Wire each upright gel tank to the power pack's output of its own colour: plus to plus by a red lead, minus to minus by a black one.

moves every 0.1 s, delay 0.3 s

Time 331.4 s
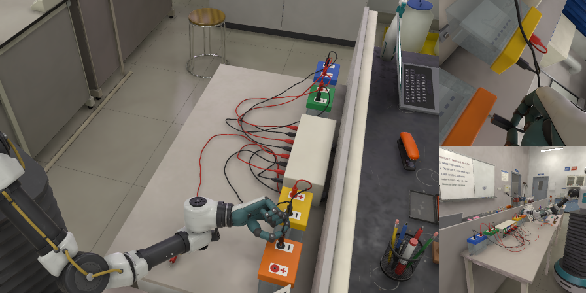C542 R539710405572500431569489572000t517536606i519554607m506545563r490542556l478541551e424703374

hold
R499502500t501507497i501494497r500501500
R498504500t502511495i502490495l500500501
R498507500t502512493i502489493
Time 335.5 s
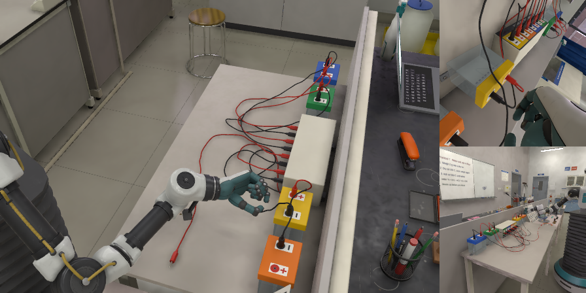C542 R528706424586521454542519589011t518529606i518565607m506544574r490540566l479539560e423700369

R483513513493487514500
R482514512493487514500
R482516510493486514500
R482517508493486514500
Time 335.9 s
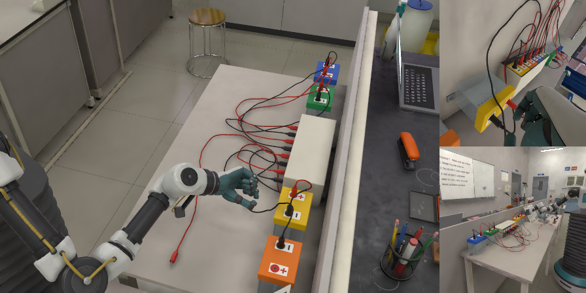C542 R523710431589534468520534592011t518529606i518565607m506544574r490540566l479539560e426697367

R480518507492487514500
R479517506492487514500
R478518504493487515500
R478518502493487516500
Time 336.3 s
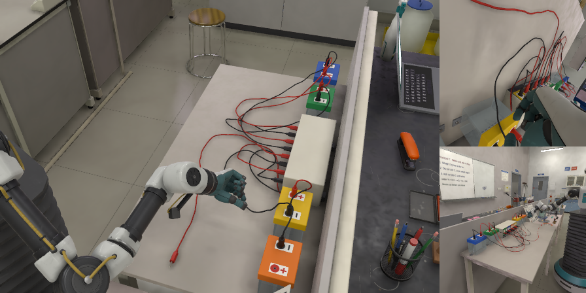C542 R516717435586547481495545589011t518529606i518565607m506544574r490540566l479539560e427693364

R477518500493488516500
R477516498493488515500
R476516497494488515500
R476514495494488516500
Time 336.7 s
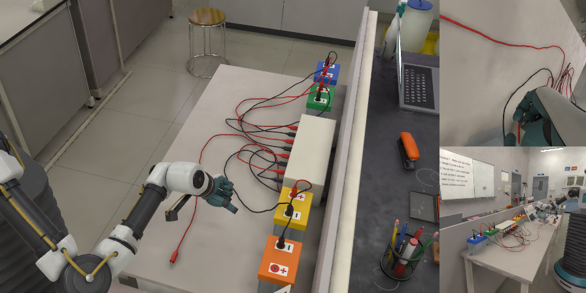C542 R508726437578562489471551581011t518529606i518565607m506544574r490540566l479539560e429691364

R476513494494488517500
R476511493495488516500
R476511492495489516500
R475510490495489517500
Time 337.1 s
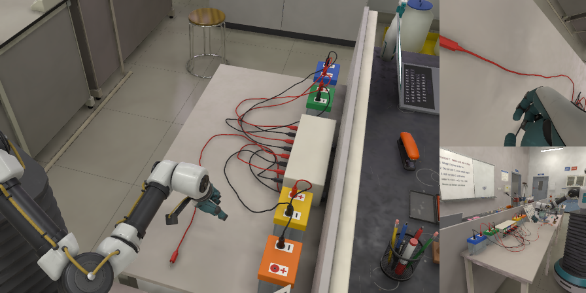C542 R498733436565576495448549570011t518529606i518565607m506544574r490540566l479539560e431689363

R476507489496489517500
R476505488497489518500
R477503487497489518500
R477501487498489518500
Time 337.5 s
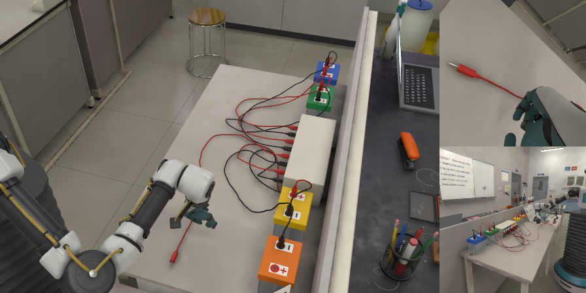C542 R488739433547588498428540556011t518529606i518565607m506544574r490540566l479539560e432688364

R477500486498490517500
R479501486498491517500
R482504487499492515500
R486508491500493512500
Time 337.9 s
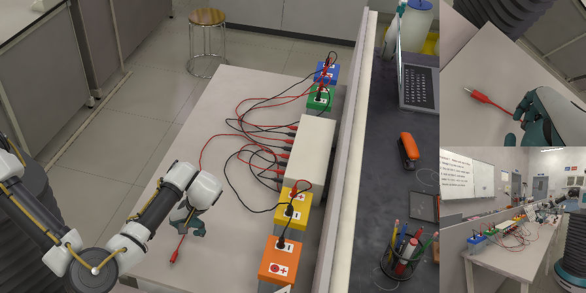C542 R478741427525597500412523542011t518529606i518565607m506544574r490540566l479539560e434686364

R490512493499495508500
R493513497499498505500
R497512499
R499507500
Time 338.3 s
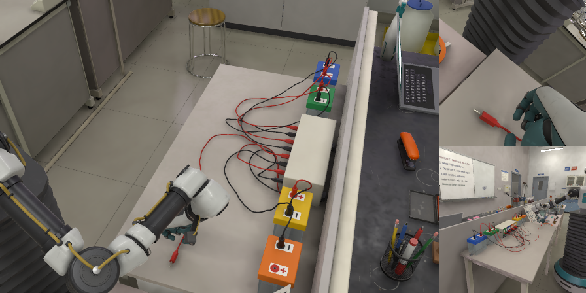C542 R471743422505600501405505531011t518529606i518565607m506544574r490540566l479539560e434687366

hold
R499500500
R499499500
hold
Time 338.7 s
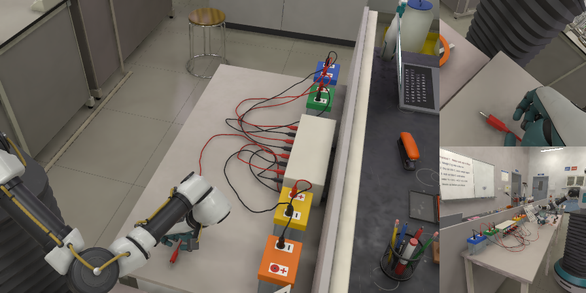C542 R469748421500600500405500530011t518529606i518565607m506544574r490540566l479539560e432692369

hold
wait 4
R499504499500499500500t500505500i500496500
R498509498
R498511499i501495500
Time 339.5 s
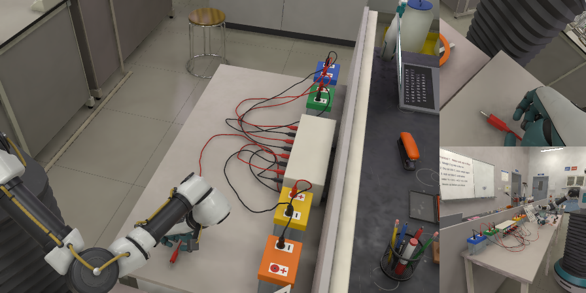C542 R469748421501600500405501530011t518529606i518565607m506544574r490540566l479539560e432692369

R498509500i501495500
R499506500t500501500i501495500
R499503500t500497500i500495500
R500501500500500500500t500496500i500496501
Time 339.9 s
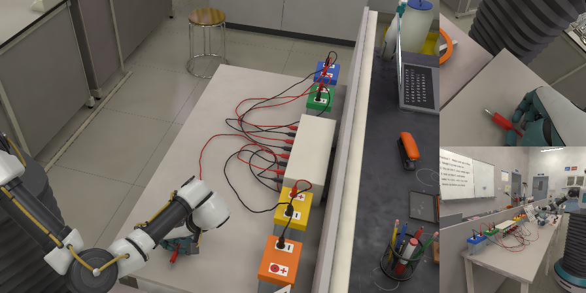C542 R469752421500600500404500529004t518534606i518561608m506543574r490540566l479539560e431694370

Ri500496501
Ri500496501
R500501499i500496500
Rt500502500i500499500
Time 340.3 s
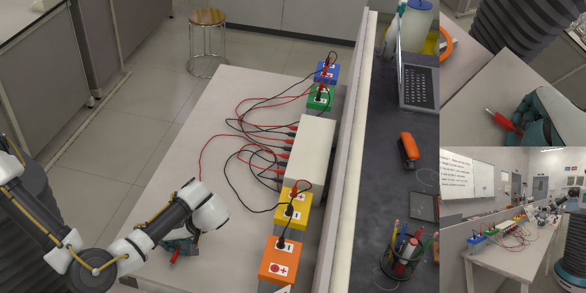C542 R468753421500600500404500529003t517531606i519556607m506543574r490540566l479539560e430695371

Rt500505499i500498499m500500498r500500498l500500498
Rt501507498i501496498m500500497r500500497
Rm500500497r500500497l501500497
R499500500t501505498i501496499m500500497r500500497
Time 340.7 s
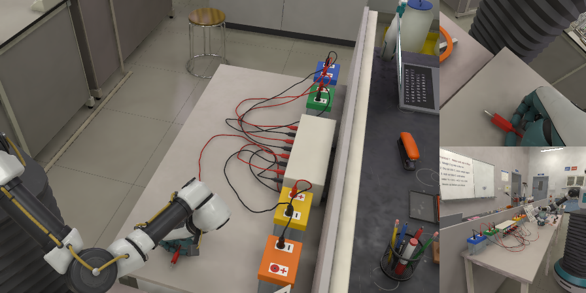C542 R469753421500600500404500529002t517532606i519553607m506543574r490540566l479539560e430695371

Ri500495499m500500497r500500497l501501498
Rm500500497r500500497l500500498
Rt500505498m500500497r500500497l500500498
hold
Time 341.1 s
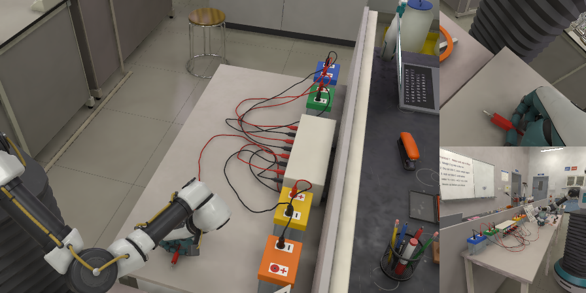C542 R469753421500600500404500529000t518535606i520552607m506544570r490540562l479539556e430695371

R499499500i501495498m500500497r500501497l500501498
R499497500
R500492501m500500497l500501498
R501485504m500501498r499501499
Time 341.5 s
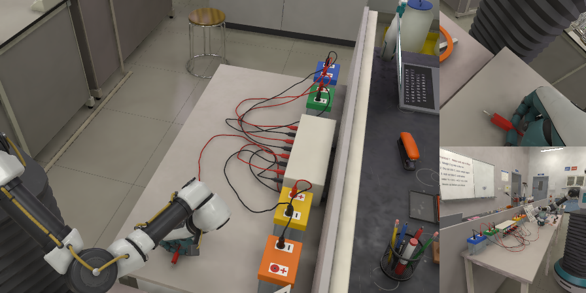C542 R469753421500600500404500529000t517535606i519552607m506544567r491540559l479540554e430695371

R503479507500501498500t500503499i500497499m500501499r499502500l500501499
R506476508499502496500m500500502r499501501l500500501
R511478507497503492500m500500503r500500502
R516481505496505489500m500500503r500499502l501499502
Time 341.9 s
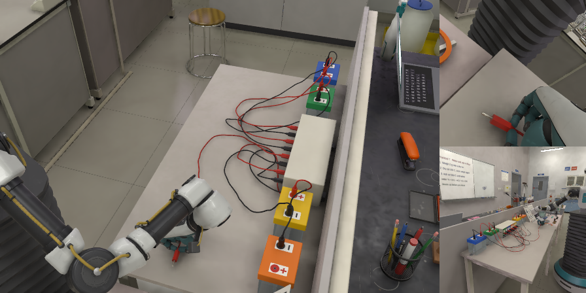C542 R469750422500600500404500529000t517535606i519552608m506544563r490541557l479541552e431694371

R519486504496506486500
R521490502496507484500
R523491500496508482500
R523490499496509481500
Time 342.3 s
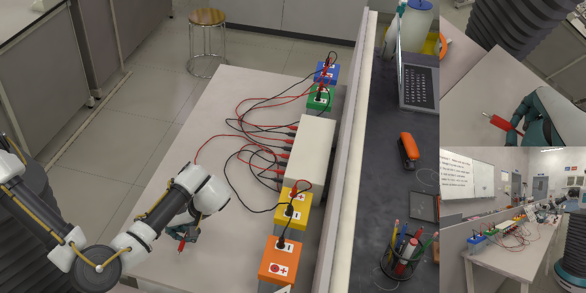C542 R475742424512599496407512534000t517535607i519552608m506544566r490541559l479541553e434691370

R523489499496509482500
R522488499496509482500
R522487499497510483500
R522485498498510482500
